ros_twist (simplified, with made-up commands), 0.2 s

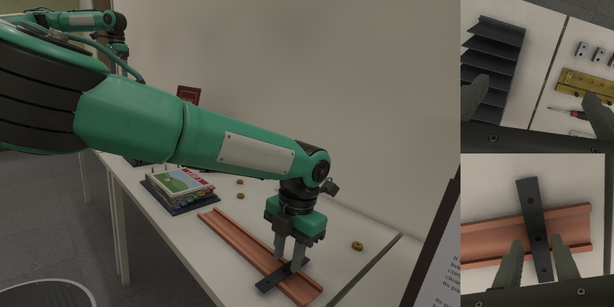R 481 -741 44, 0 0 -100, -11 -99 0, 32. L 543 197 363, 0 0 -100, 0 100 0, 110. Base. Camera 97 -930 395, 69 66 -31, 71 -71 6

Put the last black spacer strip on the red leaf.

right_twist: {linear: {x: 0.002, y: 0.000, z: -0.018}, angular: {x: 0.00, y: 0.00, z: 0.00}}
right_gripper: {position: 0.032}
left_twist: {linear: {x: 0.000, y: 0.000, z: 0.000}, angular: {x: 0.00, y: 0.00, z: 0.00}}
left_gripper: {position: 0.110}
cmd_vel: {linear: {x: 0.000, y: 0.000}, angular: {z: 0.00}}
